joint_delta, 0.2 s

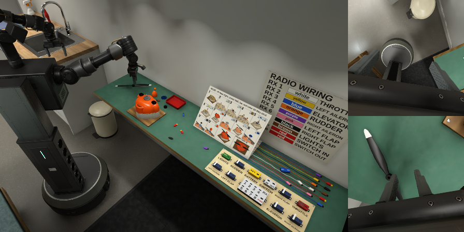R joints -16 114 -10 107 -57 14 31, 352 -607 104, 1 0 -100, -99 14 -1, 36. L joints 143 -13 -133 90 -30 51 -159, 483 -42 289, 0 0 -100, 0 -100 0, 110. Torso joints 723. Base. Camera -1130 -758 1113, 72 -8 -69, -10 -99 0

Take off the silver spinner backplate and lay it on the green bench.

R689526325538487522490500 L501500500501500499501500 B500500500
